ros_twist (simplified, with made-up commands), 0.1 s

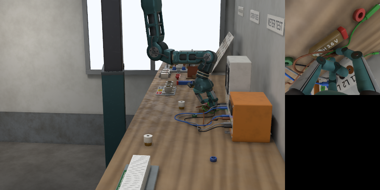R 344 -143 873, 33 1 -94, 94 9 33, 29, tips 0 30 106, 17 10 152, -17 10 152. Base. Camera -57 -1872 1398, 4 97 -25, 100 -5 -2

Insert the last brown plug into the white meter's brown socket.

twist: {linear: {x: -0.005, y: 0.001, z: 0.002}, angular: {x: -0.01, y: -0.09, z: -0.31}}
gripper: {position: 0.032}
thumb: {thumb_x: 0.000, thumb_y: 0.000, thumb_z: 0.000}
index: {index_x: 0.000, index_y: 0.000, index_z: 0.000}
middle: {middle_x: 0.008, middle_y: -0.007, middle_z: 0.018}
cmd_vel: {linear: {x: 0.000, y: 0.000}, angular: {z: 0.00}}
